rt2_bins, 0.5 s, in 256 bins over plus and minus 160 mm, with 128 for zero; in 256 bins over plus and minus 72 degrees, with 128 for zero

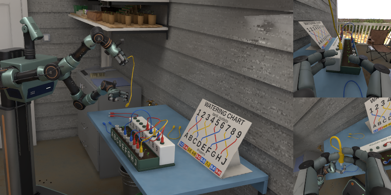R 683 98 465, 34 68 -65, 56 -71 -44, 5, tips 0 -14 129, 12 7 130, -12 10 131. L 601 185 202, 82 -57 -13, -57 -82 -3, 28, tips 0 23 129, 12 -22 130, -12 -22 130. Base. Camera 1704 -1625 842, -44 85 -28, 89 46 2

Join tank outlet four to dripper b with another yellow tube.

0 121 147 201 152 147 100 255 128 128 128 128 128 128 128 128 128 168 119 165 126 131 103 199 128 128 128 128 128 128 128 128 128 128 128 128
